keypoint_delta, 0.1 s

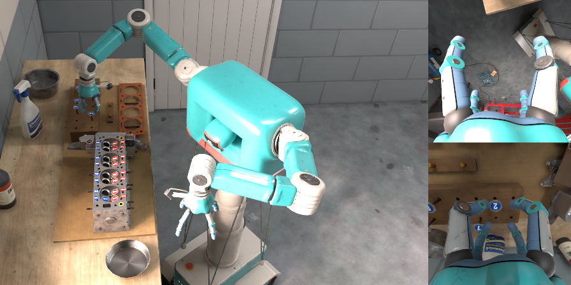R -427 1288 1572, -1 100 -2, -60 -2 -80, 49, tips 0 -31 123, 31 0 123, 0 31 123, -31 0 123. L 38 1129 879, 0 100 0, -66 0 75, 126, tips 0 73 123, 73 0 123, 0 -73 123, -73 0 123. Base. Camera 1441, 5 68 73, 100 -8 0

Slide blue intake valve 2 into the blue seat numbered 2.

R497518507498500497503500504t500499500i500500500m500500500r500500500 L500500500 B500500500
